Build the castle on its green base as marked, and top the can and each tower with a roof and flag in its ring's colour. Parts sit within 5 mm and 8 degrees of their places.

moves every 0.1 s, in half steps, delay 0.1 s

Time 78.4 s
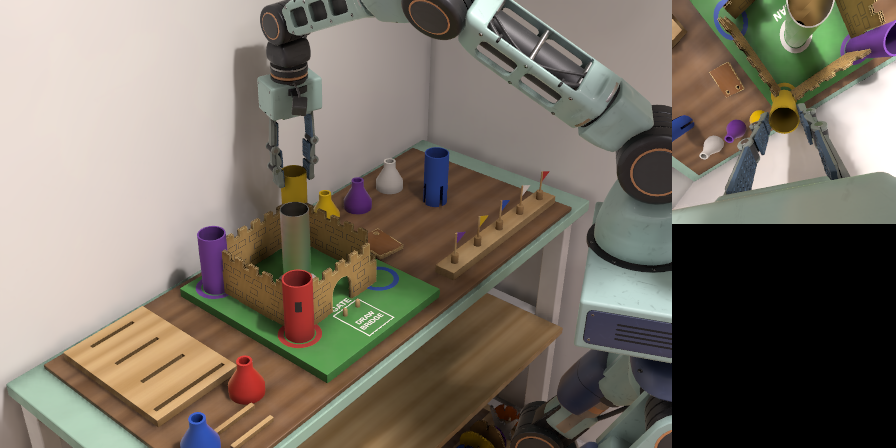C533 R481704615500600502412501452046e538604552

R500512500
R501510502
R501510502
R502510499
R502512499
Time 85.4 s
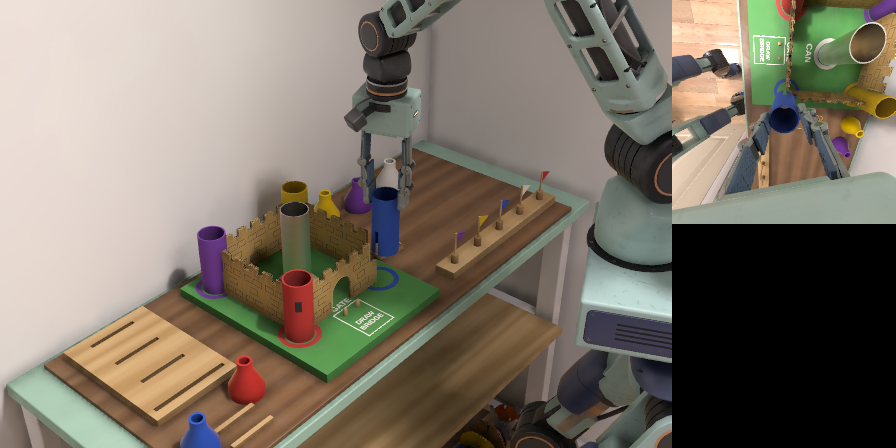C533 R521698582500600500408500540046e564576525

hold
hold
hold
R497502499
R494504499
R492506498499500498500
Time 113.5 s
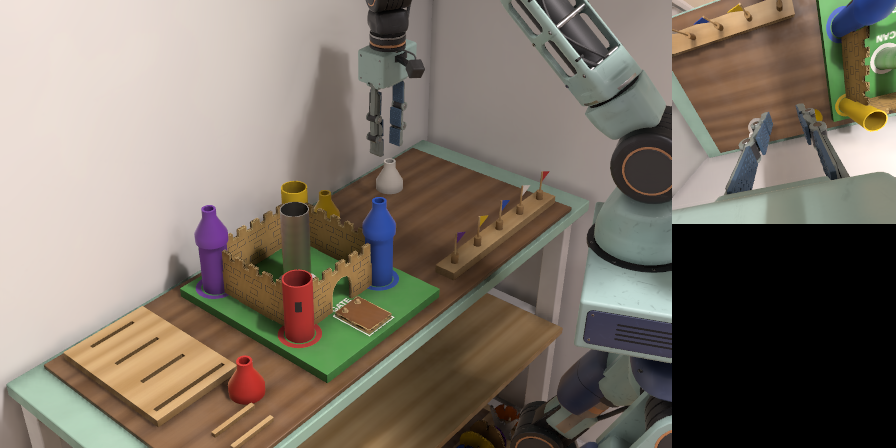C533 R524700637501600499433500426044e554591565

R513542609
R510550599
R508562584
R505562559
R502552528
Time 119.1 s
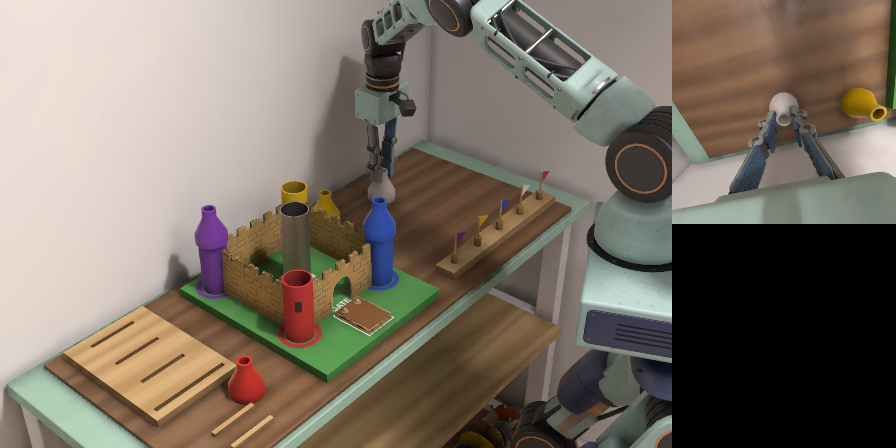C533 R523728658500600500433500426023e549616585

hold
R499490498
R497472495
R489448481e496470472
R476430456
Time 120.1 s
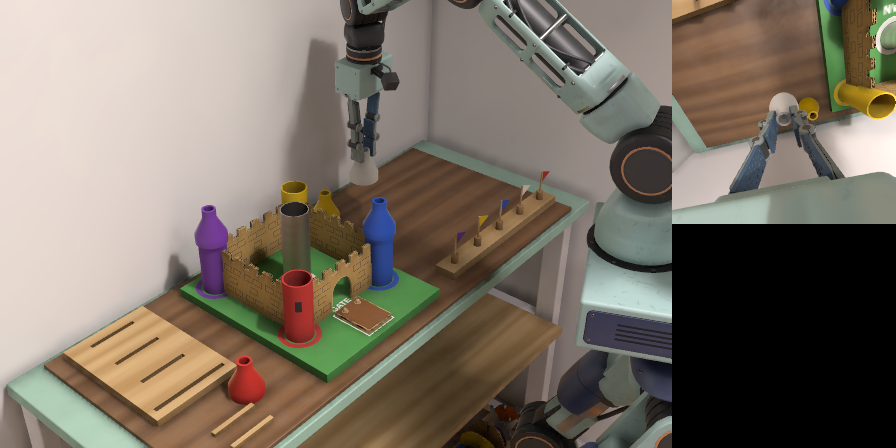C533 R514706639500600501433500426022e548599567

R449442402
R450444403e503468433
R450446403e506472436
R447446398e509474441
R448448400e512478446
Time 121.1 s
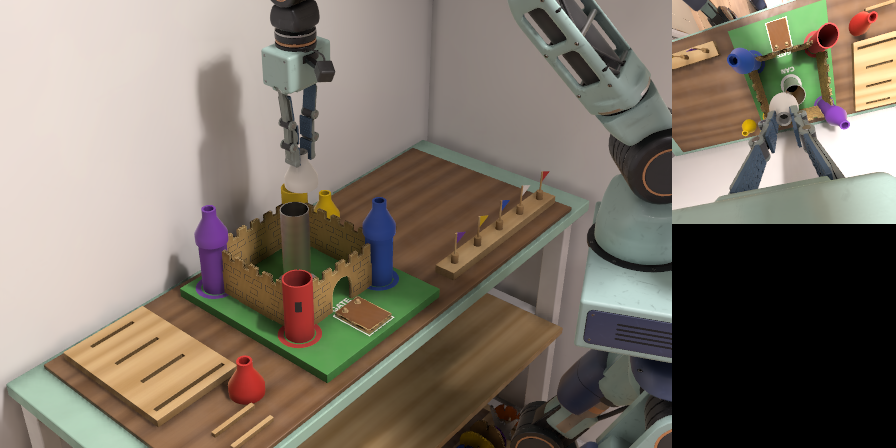C533 R485678584500600501434501425022e553583534

R488532479
R497532495
hold
R501502502
hold
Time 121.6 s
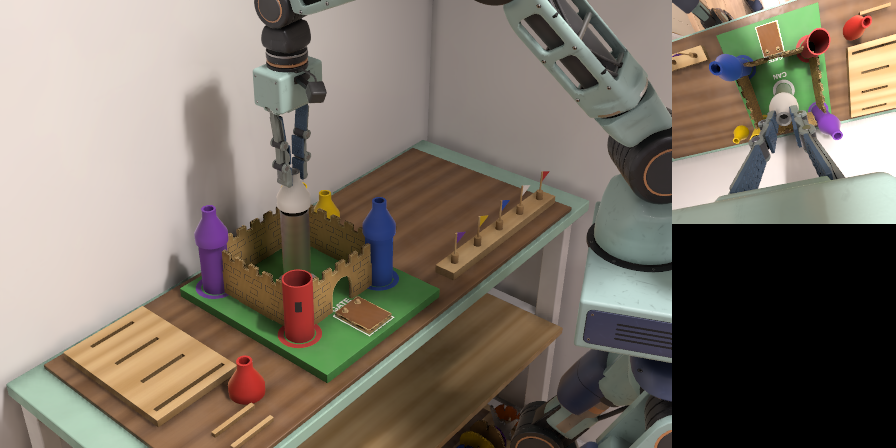C533 R483684580500600500434500425022e551585532

hold
R498506501
R498512501500502500500
R498518501
R500518500
R502516499
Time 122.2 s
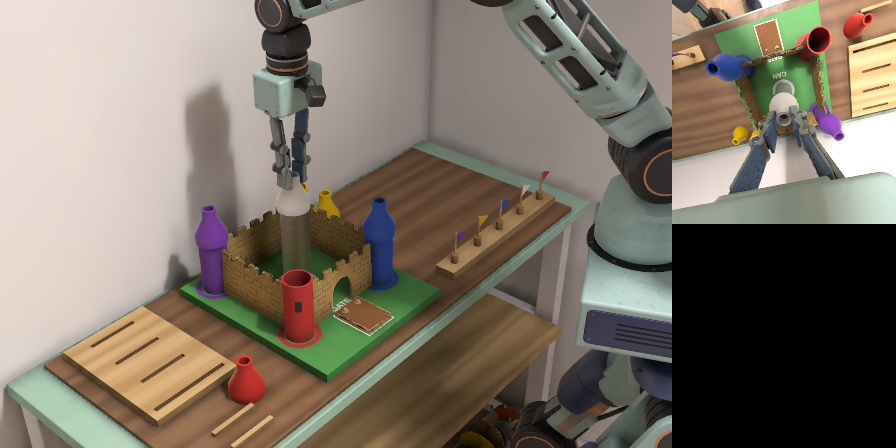C533 R483686580500600500433500426022e550586532

R500516500
R500512500
R500508500
hold
hold
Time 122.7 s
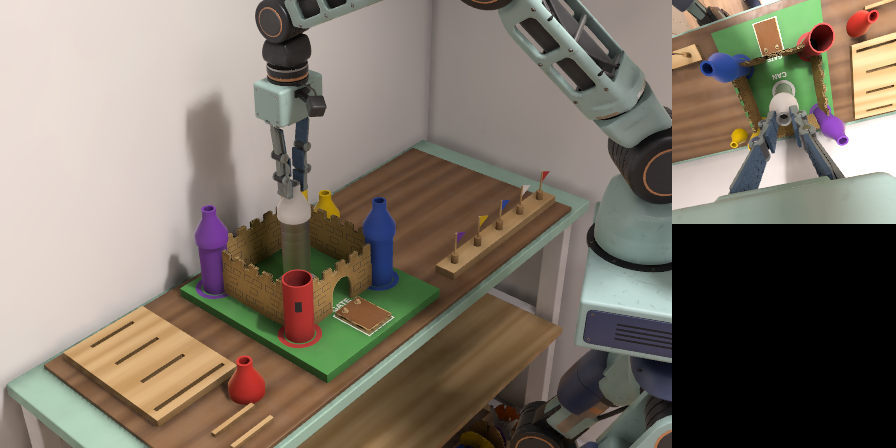C533 R483689580500600500433500426022e549587532

R500502500500500500512
hold
hold
hold
R500492500500500500510
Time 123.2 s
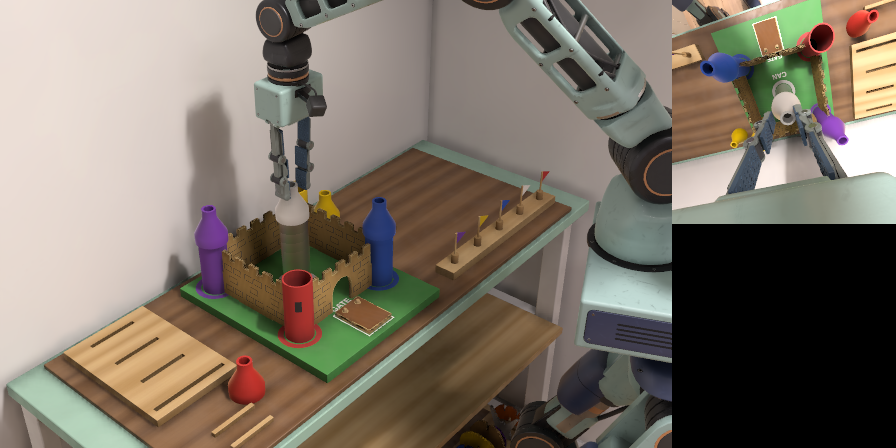C533 R483689580500600500433500426034e549587532

R500472500
R502456513
R508454533
R514470565
R521496597
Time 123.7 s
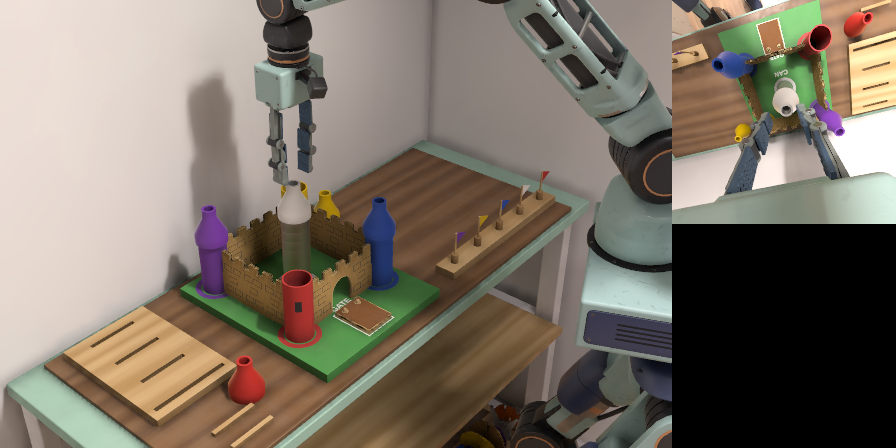C533 R483683582500600500433500426044e551585534

R522524613e476530557
R523544614e471540560
R523558607
R521566601
R521576597
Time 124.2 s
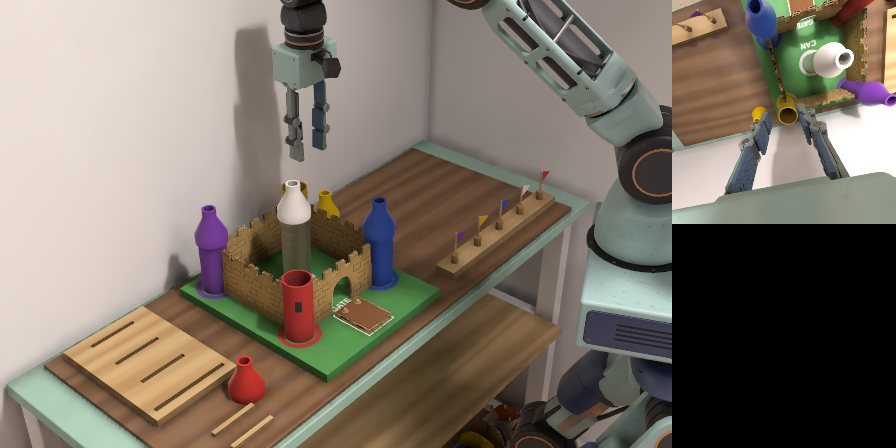C533 R489688611500600499433500426044e546593549

R519582590
R518586582
R515592569
R509582547
R503562522
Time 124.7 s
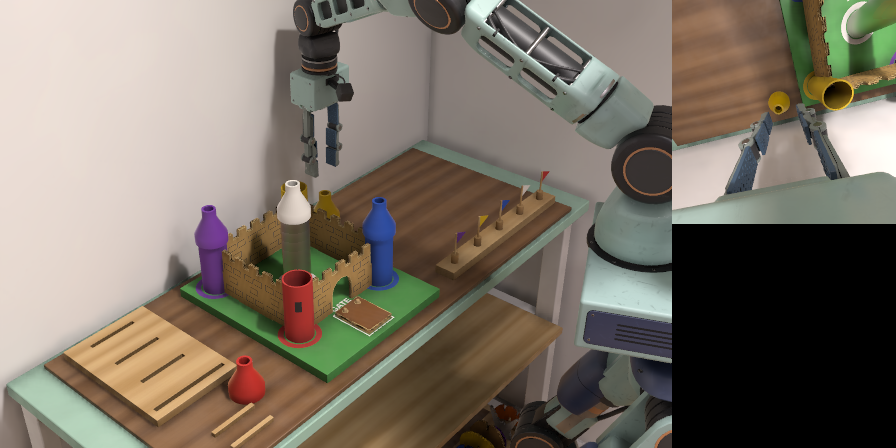C533 R494708633500600499433500426044e541609568

R500538507
hold
hold
R499498498
hold
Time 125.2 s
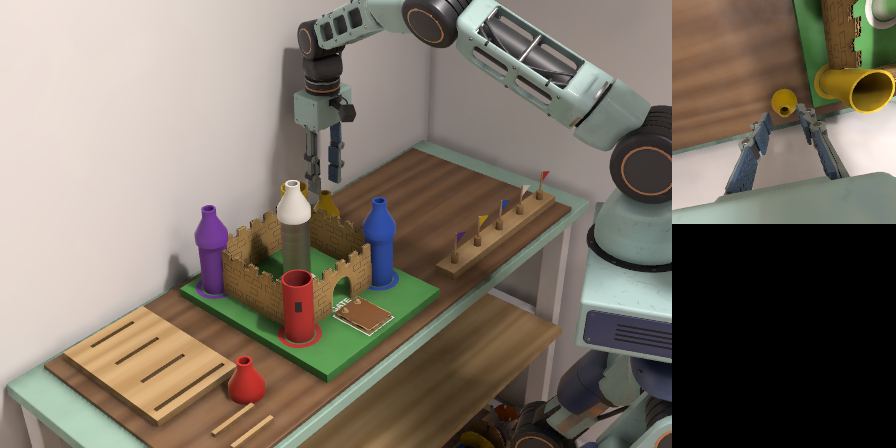C533 R495720638500600500433500426044e539614571

R499510498
R501528497
R501538497499500498500
R501534497
R500522500502500499476
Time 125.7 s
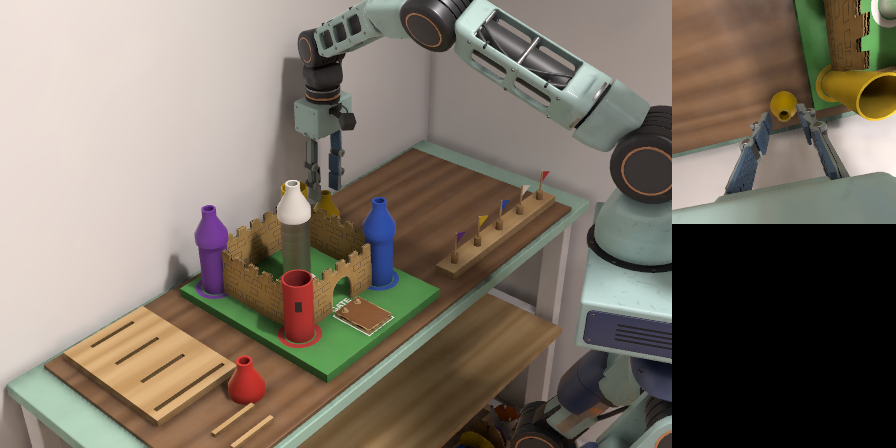C533 R495724637500600500433500426044e538617572

hold
R500502500500500500500
hold
hold
hold
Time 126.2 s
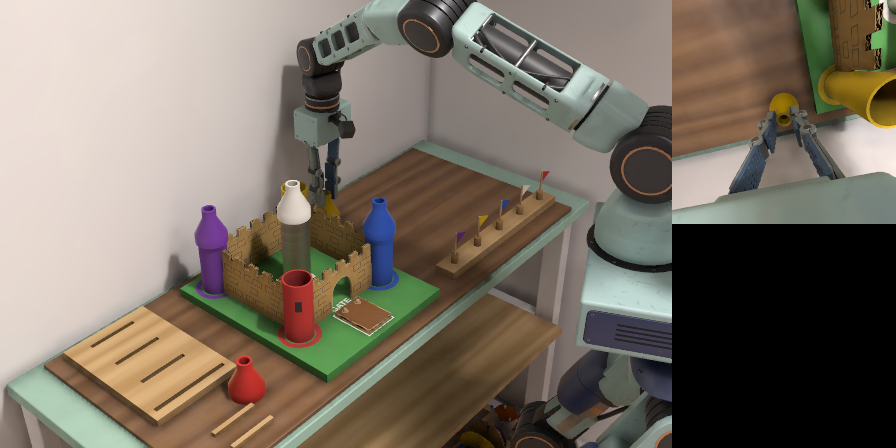C533 R495728637501600500433500426024e538618572

R500488500500500500496e497496492
R500468500
R498436497
R496404493
R489384483
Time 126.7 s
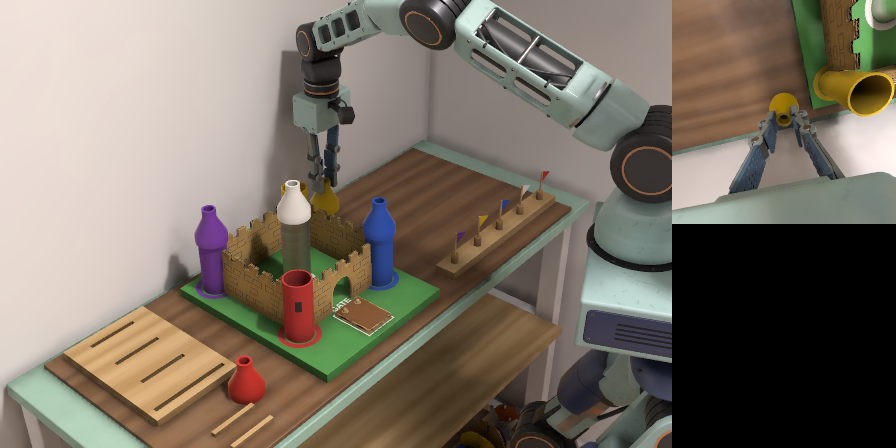C533 R495718637501600500433501426024e538615570

R480378470
R472388454
R461406437
R454438427498500501500
R454480427e489490454
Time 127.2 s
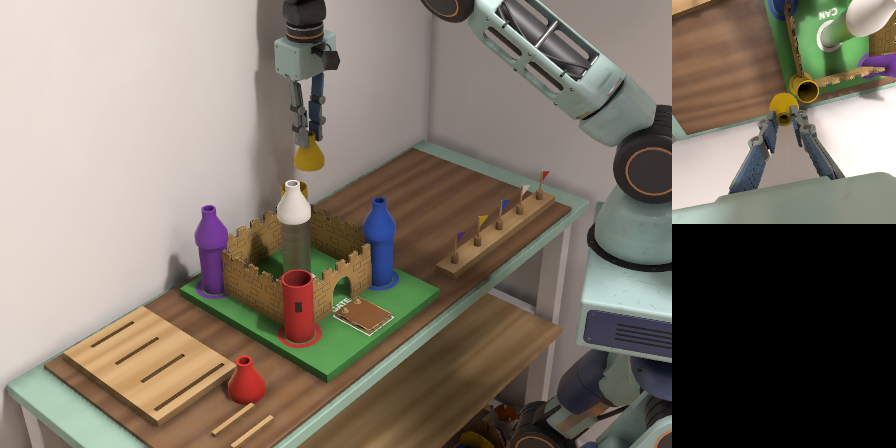C533 R487689625500600500433500426024e543601561

R465514444
R480534473
R494532492
R500516500
R500502500
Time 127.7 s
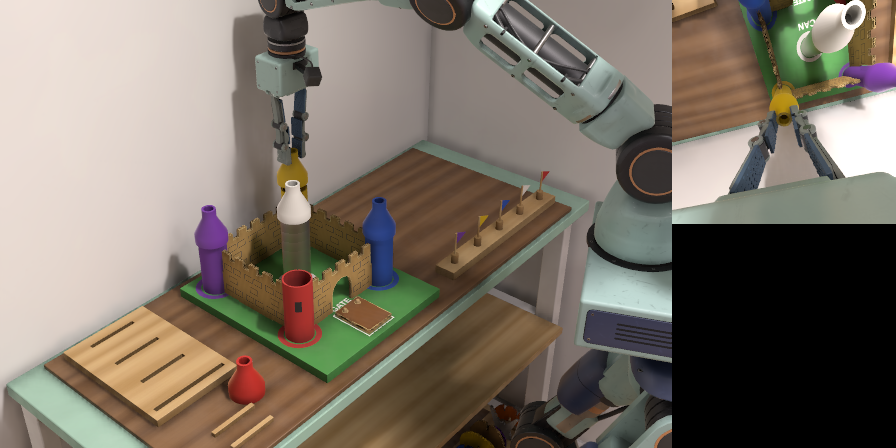C533 R481693615500600500433500426024e540601554

hold
hold
R502506499
R504514499502498499500
R502518499
R500518500
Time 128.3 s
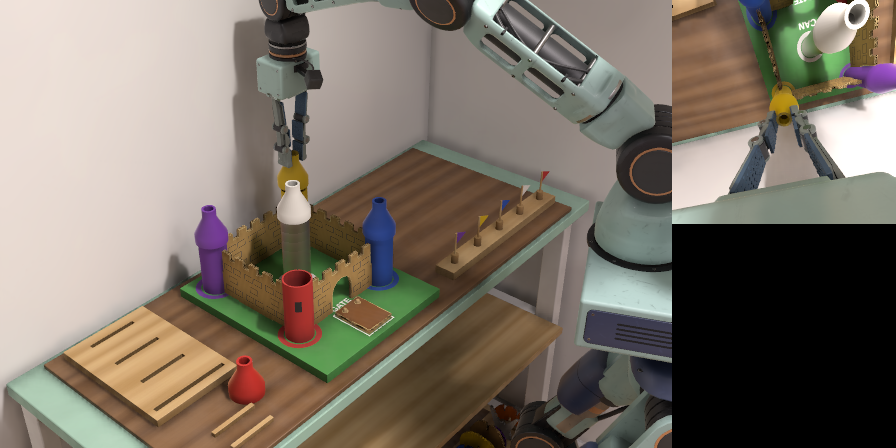C533 R481695615500600500433500425024e540601553

R500518500
R502516499
R500510500
R500506500
R500504500
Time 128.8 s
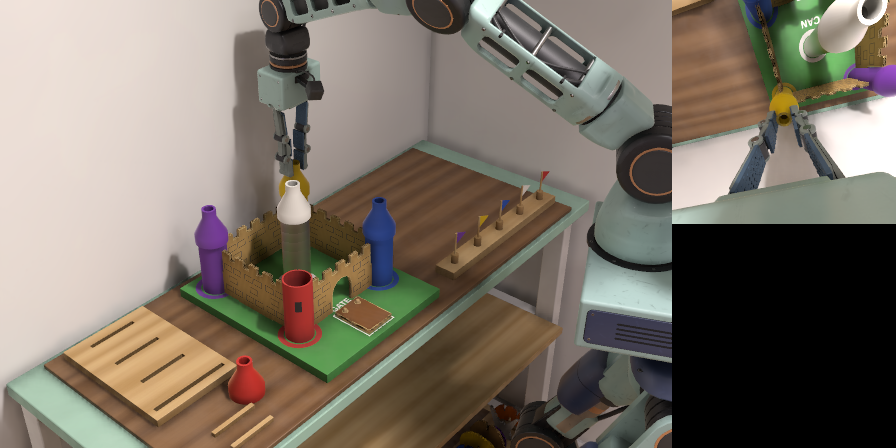C533 R482699615500600500434500425024e539603554

hold
hold
R500500500500500500510
hold
hold
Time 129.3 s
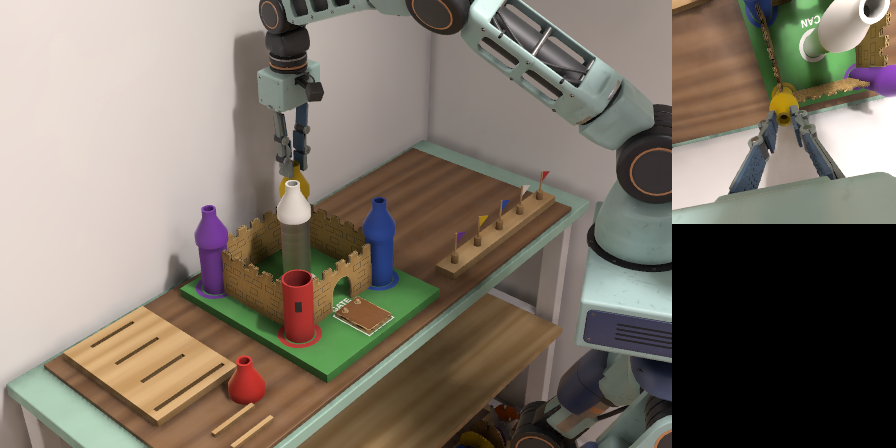C533 R482699615500600500434501425027e539603554

hold
R500490500500500500510
R500470500
R497448485
R492436459
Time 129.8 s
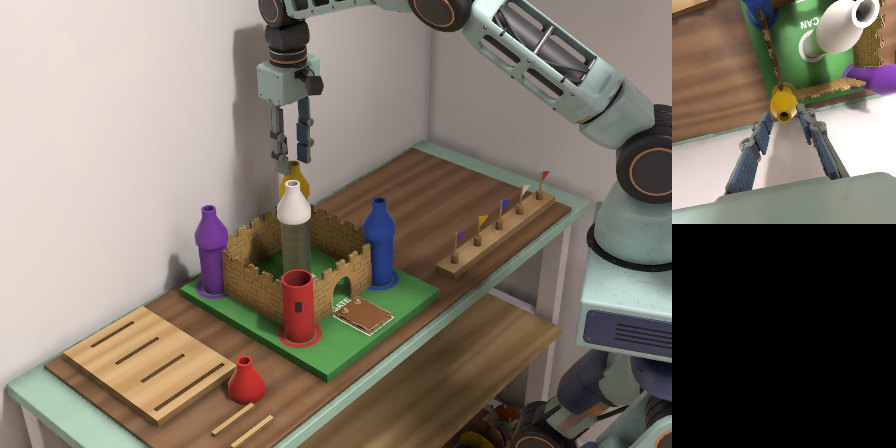C533 R482695615500600501434501425044e539602553

R488438428500496500500
R485448405500494500500
R482462387500494500500
R481472381499494498500
R480484379499494498500e513480436
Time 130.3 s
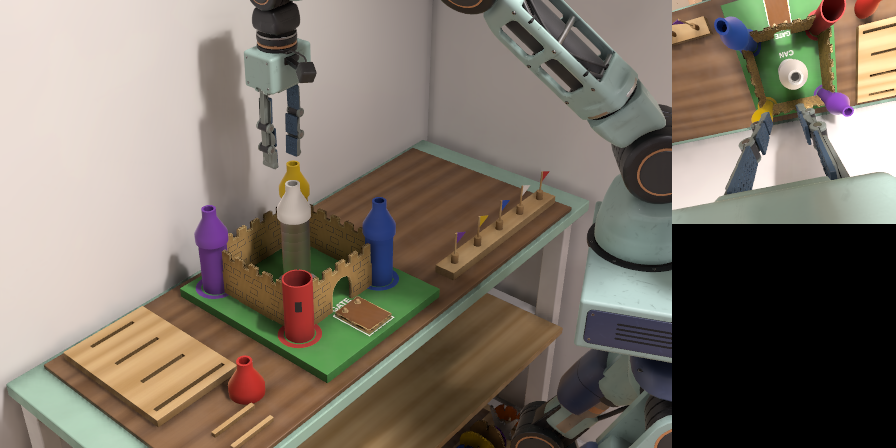C533 R478681591500600501437501423044e545591541

R481496381499494498500e511486437
R481508381499494498500e511492445
R482522382498494501500e507496450
R481536385498494501500
R481546388497494499500
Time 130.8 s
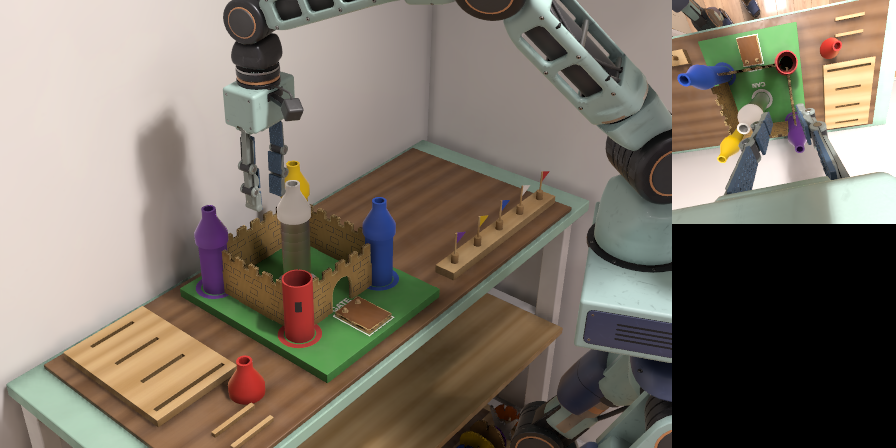C533 R473683559500600501441500419044e549587524

R483556391499494498500
R484564396500496500500
R485568397498496501500
R485574402498496501500
R487580415498496501500
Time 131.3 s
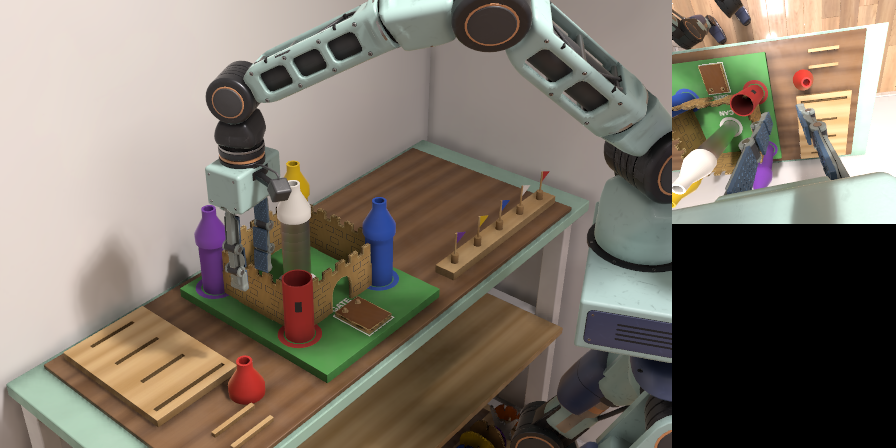C533 R468698532500600500445500417044e546592512

R487586427500496500500
R491578451500496500500e477542469
R496558476
R498534494
R500514500
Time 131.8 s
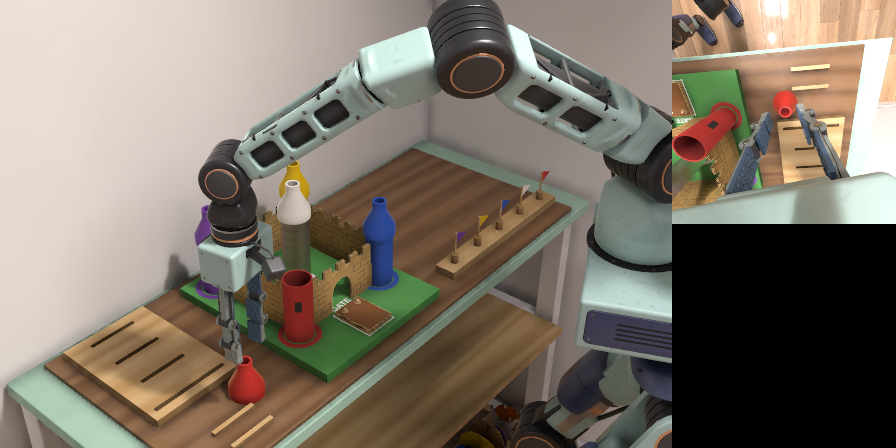C533 R466719516501600501447501415044e540603504

R500504500
hold
hold
R497518502
R492534503
R494538502
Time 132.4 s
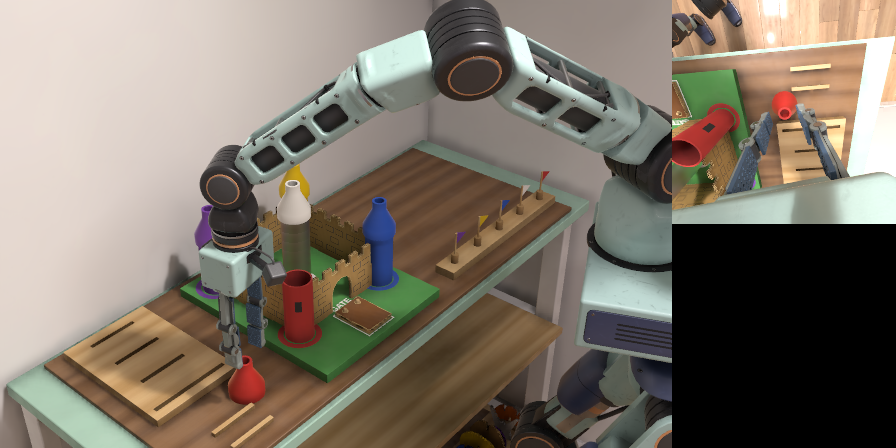C533 R466722516500600500447500415044e539605504

R498530501500500500476
R500516500
hold
hold
hold
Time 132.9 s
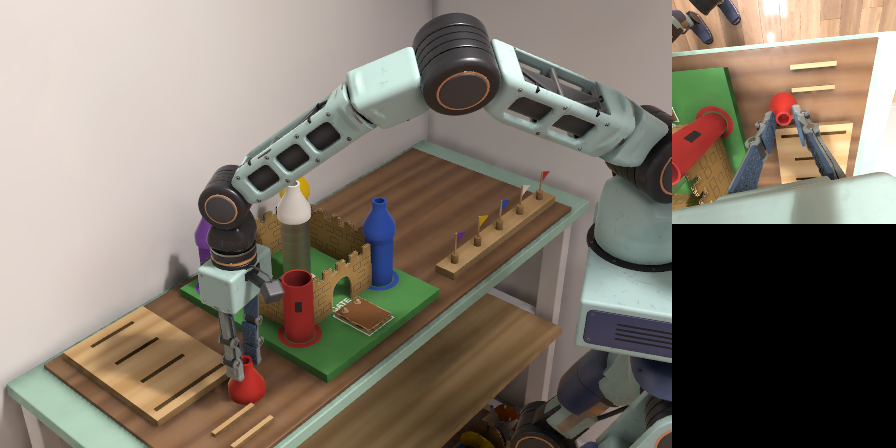C533 R465728516500600500448500415030e536608504

hold
R500498500
R500482500
R501462502
R506434506
R512410514
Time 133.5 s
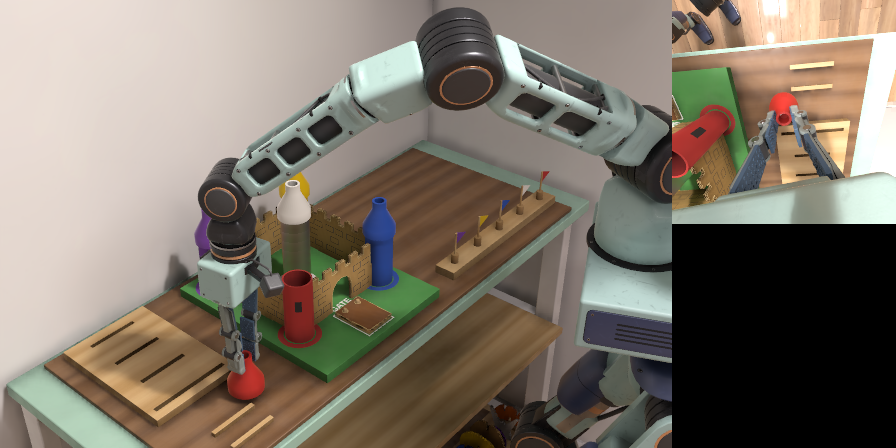C533 R465724516500600500447500415023e537606504

R519396528
R529396543e547440517
R540404557
R549414566
R553430576
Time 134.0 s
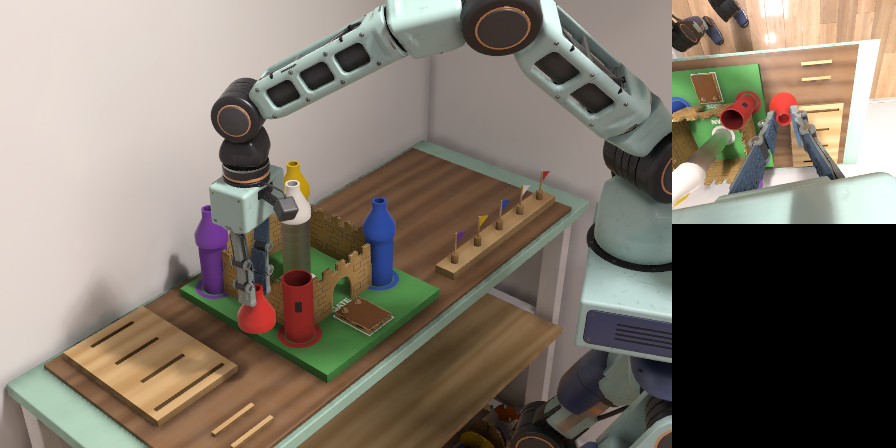C533 R471698525500600500448500415023e549590509

R555448576
R546480566
R535512549
R518532527
R506536508
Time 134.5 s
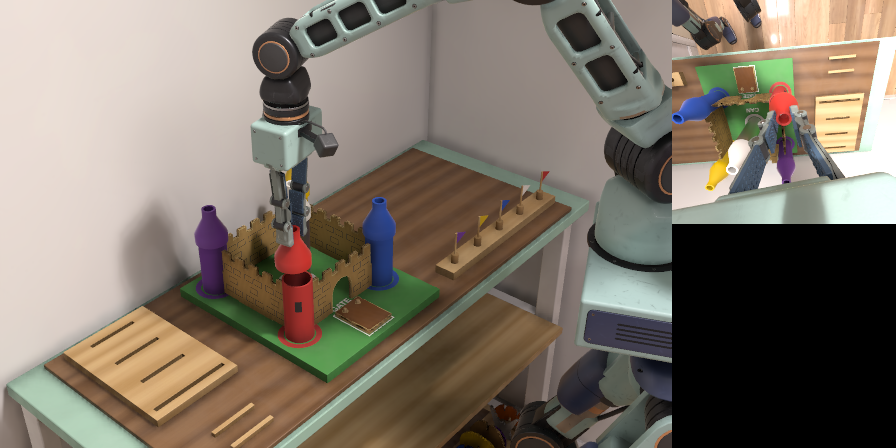C533 R484688543500600500447500415023e559580517

R501526502
hold
hold
hold
R496506501
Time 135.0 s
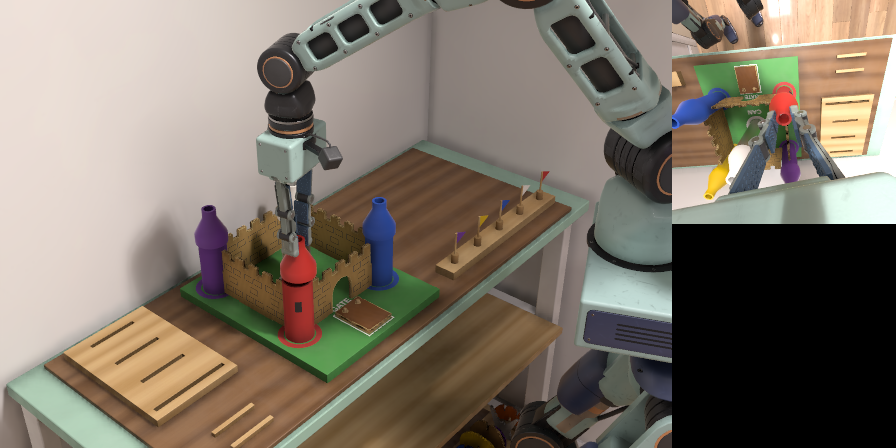C533 R485693545500600500447500415023e557581518

R495514503
R497518502
R500518500
R500518500
R500516500
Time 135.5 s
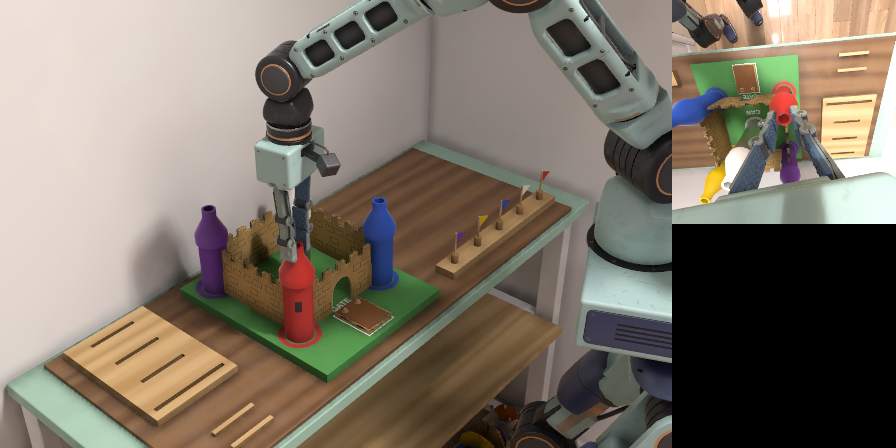C533 R484697545501600500447500415023e555583518

R500510500
R500506500
hold
hold
hold
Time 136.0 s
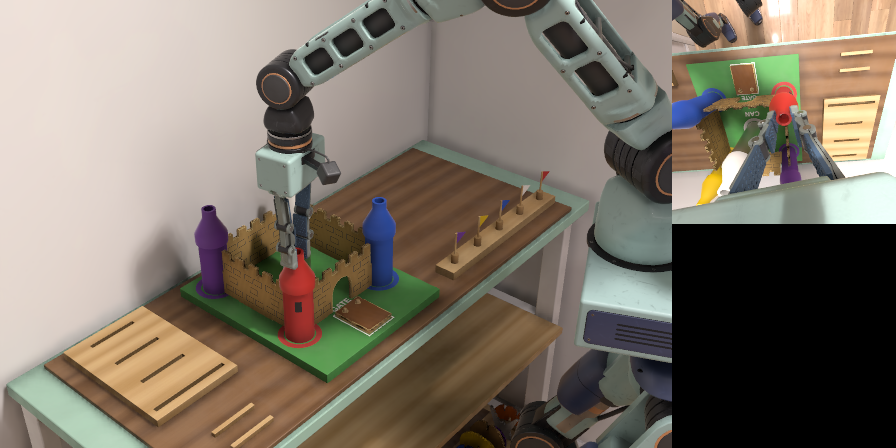C533 R484699545500600500447500415023e554584518

R500500500500500500511
hold
hold
hold
R500490500500500500510
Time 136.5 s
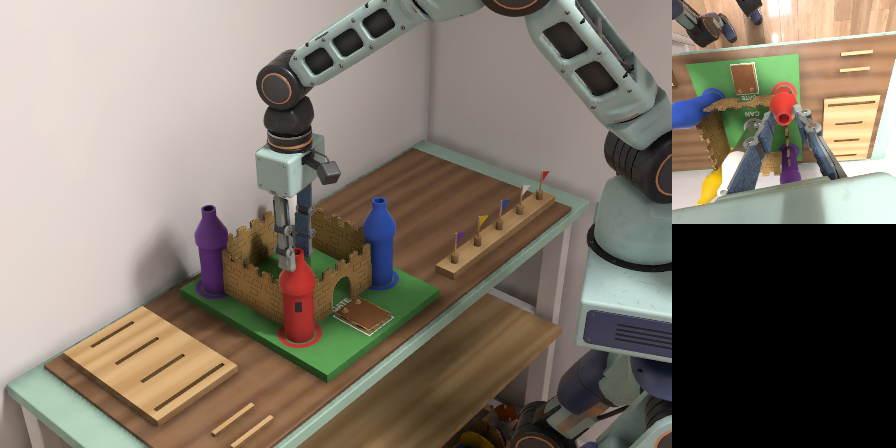C533 R484699545500600500447500415034e554584518

R500470500
R508452504501496502500e525482498
R522444514500488500500
R544450531500474500488
R569464553500460500500
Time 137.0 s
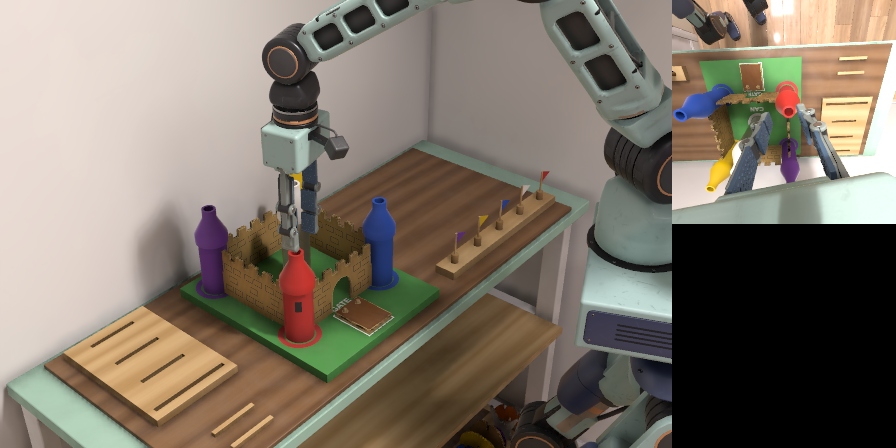C533 R488689547500600500453500412044e559580518

R589480566500450500500
R596492568500446500500
R597500570502444499500
R597506570501444497500
R596516568501444497500
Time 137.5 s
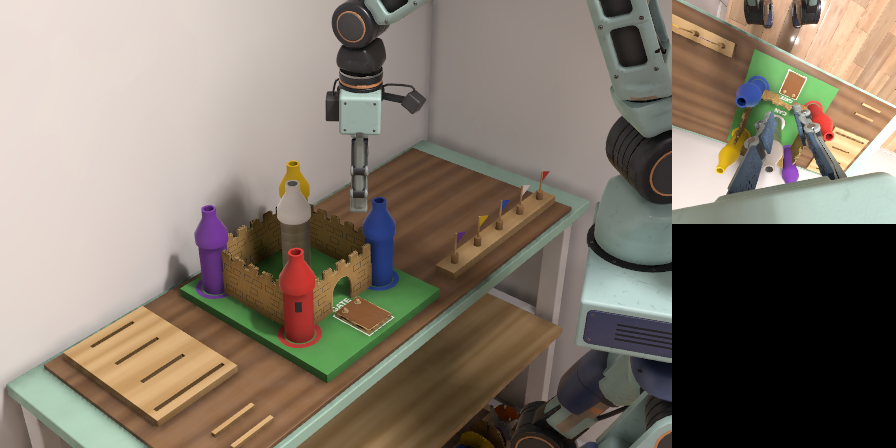C533 R512686565499600500500500400032e577569529

R593526568502444499500
R592536566502446499500
R588546564502448499500
R584556562503450498500
R580564559503454498500
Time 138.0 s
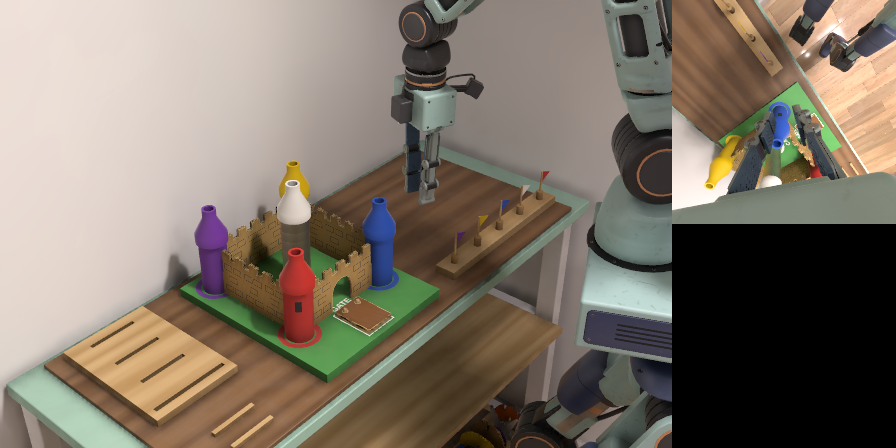C533 R537695583499600499548500412032e585567537

R570572552502458499500
R559580542502464499500e452524547
R540574528502476499500
R522558514502488499500
R508534504
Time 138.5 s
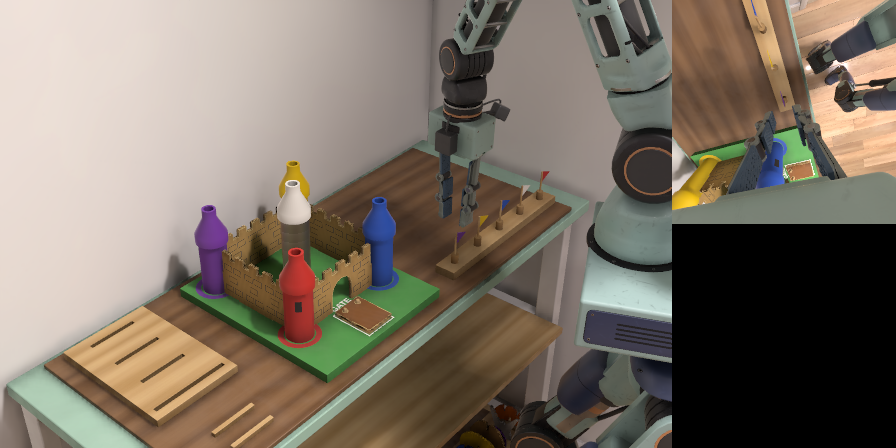C533 R552715594500600499573500431032e576572549

R500514500
hold
hold
hold
R501508497500498500500
R501522494500496500500
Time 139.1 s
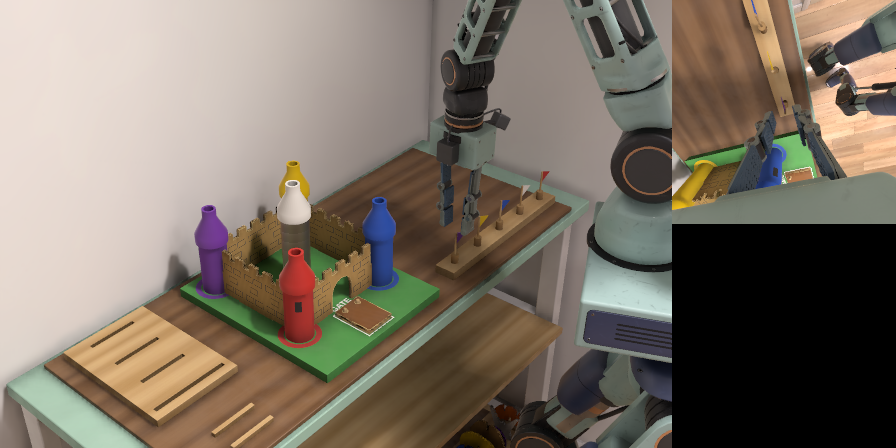C533 R553718594500600500573500432032e573574552

R499538496
R500550500
R500554500
R500550500
R500536500
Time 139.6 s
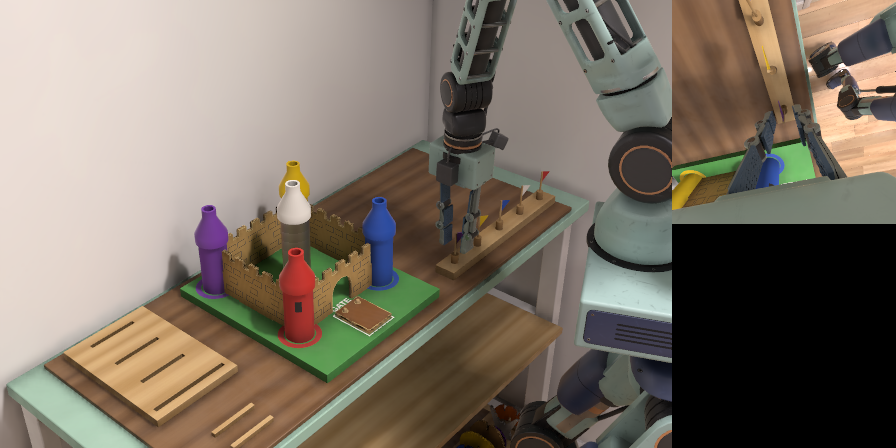C533 R553727594500600500575500433032e567579559

R500522500500500500477
R500510500
hold
R500500500
hold
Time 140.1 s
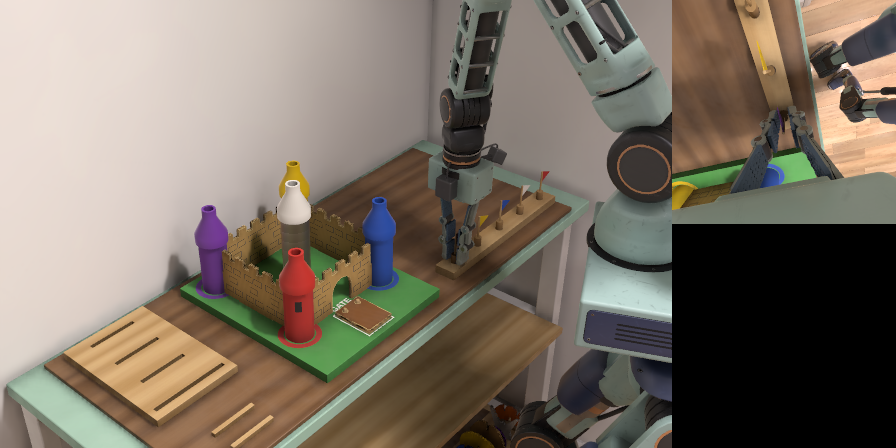C533 R553734594500600500575500433013e565583564

hold
R500498500
R500486500
R498470501
R488448501
R475430502
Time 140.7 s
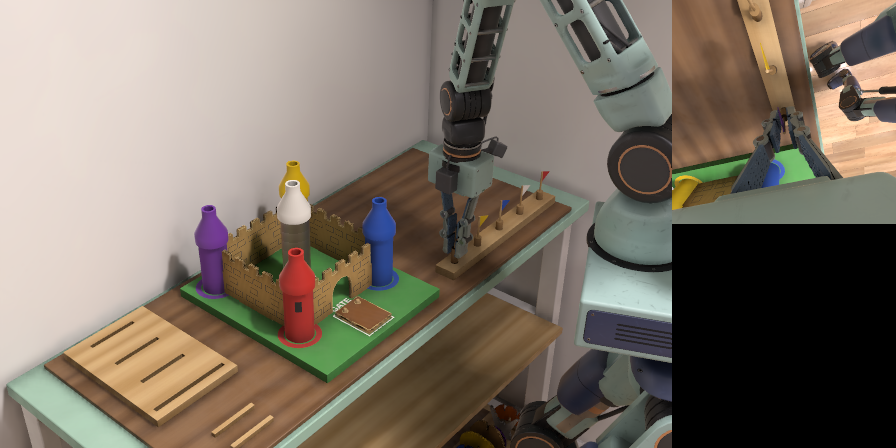C533 R553731594500600500575500434012e566581561

R448416505e512472432
R423412508
R408414506
R404420504
R400424502
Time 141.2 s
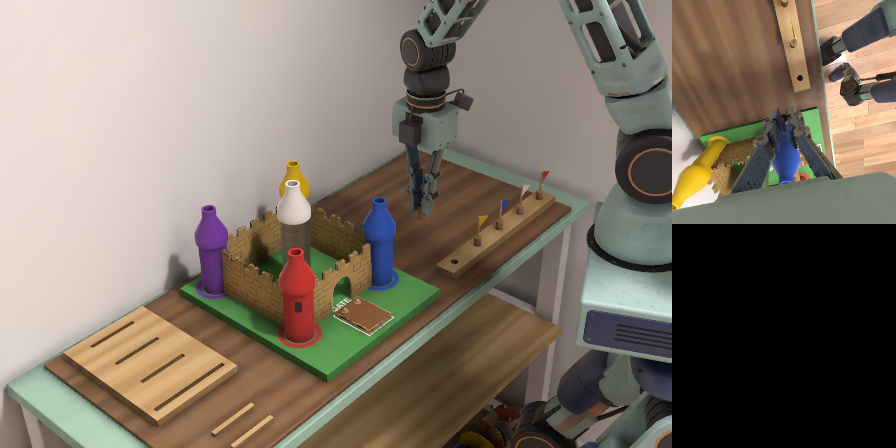C533 R535707595500600500575500433012e570574546

R395428500
R391434495
R389438492
R387446489
R384452484e448532494
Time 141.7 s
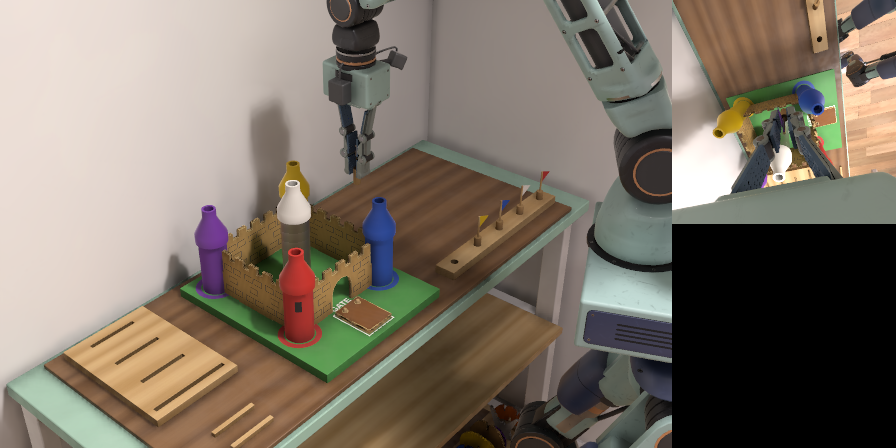C533 R507688594501600500574499433012e565576542

R381460480e442540493
R381468476
R379476470499500503500
R379484465
R379494463
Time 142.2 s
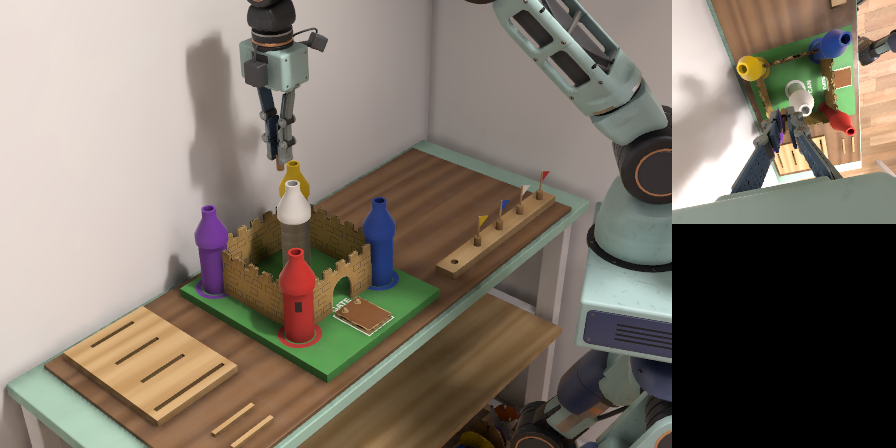C533 R475678588501600500574499433012e549588542

R382506460
R399524464
R422540470
R456546484
R482544495
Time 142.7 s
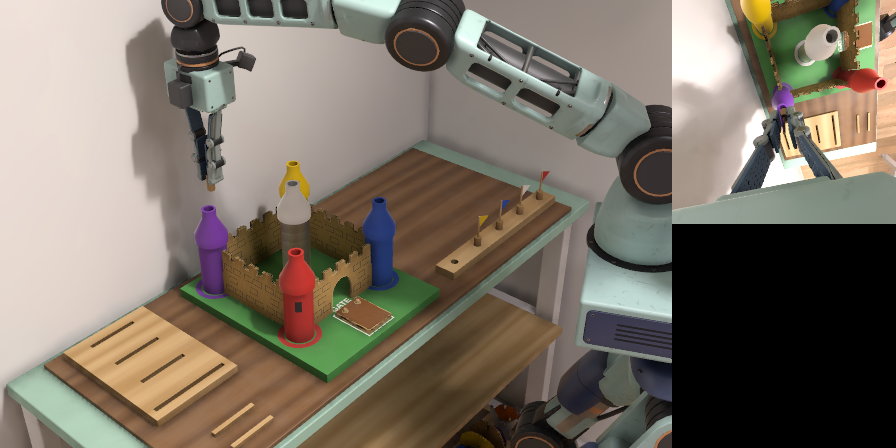C533 R449683578501600501575500433012e531612545

R496526501
hold
hold
hold
R503506501
R503514501501502497500
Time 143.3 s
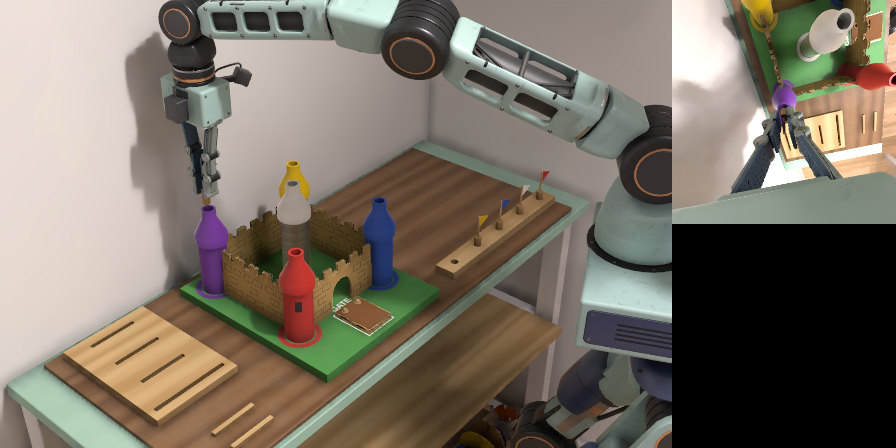C533 R448688578500600500574500433012e529615546

R501516502
R499518503
R501520502
R500520500
R499514498
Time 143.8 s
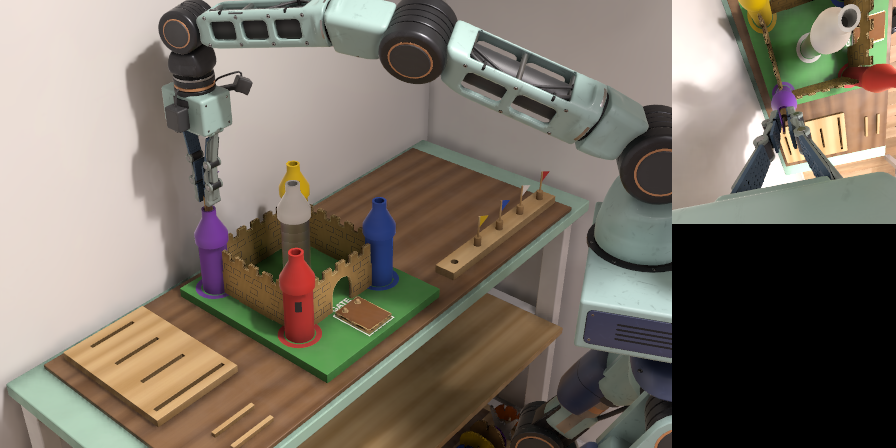C533 R448692578501600500574499433012e529617546

R500506500
hold
R500500500
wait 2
R500500500500500500511
hold
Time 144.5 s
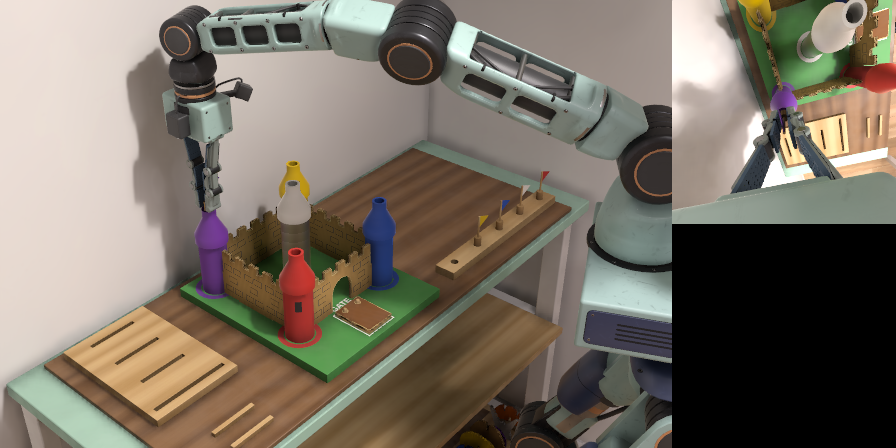C533 R448694578501600500574499433012e528617545

hold
hold
R500488500500500500509
R500466500
R501440502
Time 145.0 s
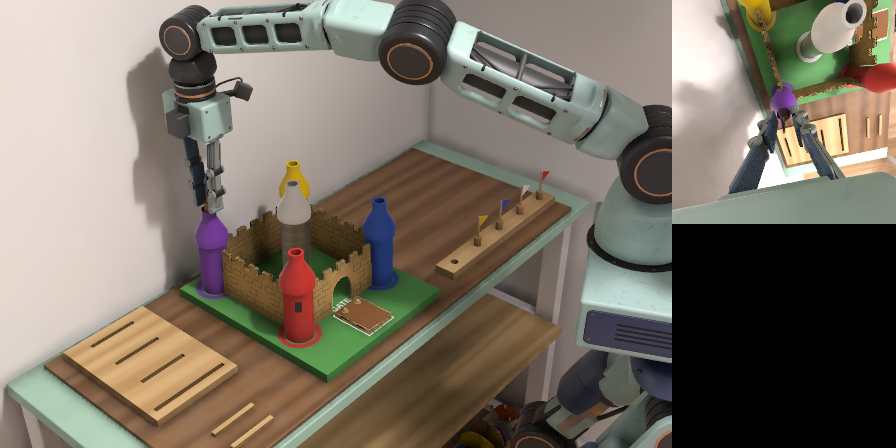C533 R448694578501600500574499433029e529617545

R504418502500502500500
R521416510499512498500
R552432523499530498500e534436487
R582456537500546500500
R604476544500560500500
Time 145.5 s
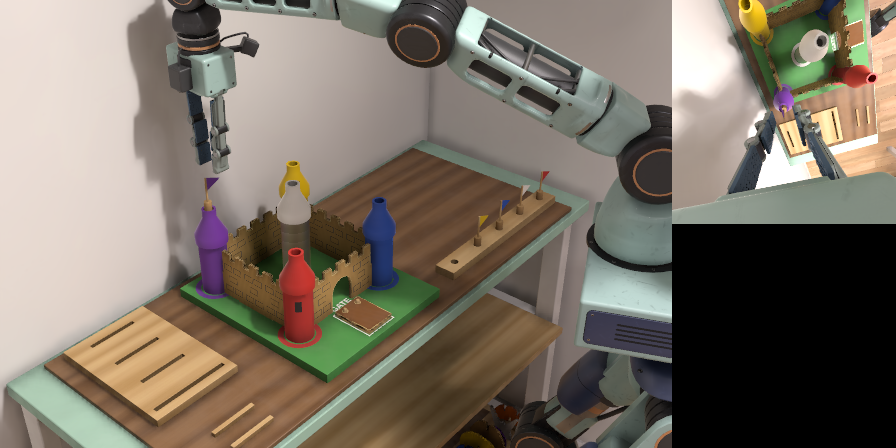C533 R453675581502600500566499425032e533609546

R614494552502566499500
R616506555502568499500
R616514552500568500500
R615518551499566498500
R615522551501566497500e538468492
